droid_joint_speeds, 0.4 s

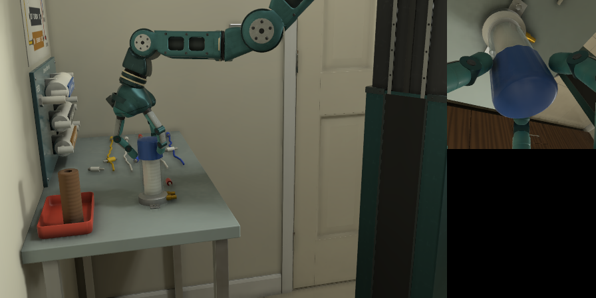R joints 44 37 55 10 -69 154, 445 -346 138, -25 8 -97, -91 33 26, 62, tips 0 -40 152, 33 19 152, -34 19 152. Torso joints 825. Base. Camera 977 670 440, -57 -77 -27, -80 60 -2

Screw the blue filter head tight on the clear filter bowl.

[0.02, 0.04, -0.07, 0.55, -0.61, -1.94, 0.55, 0.000, 0.000, 0.000, 0.003, 0.002, 0.000, -0.003, 0.002, 0.000, 0.000, 0.000, 0.000, 0.000]
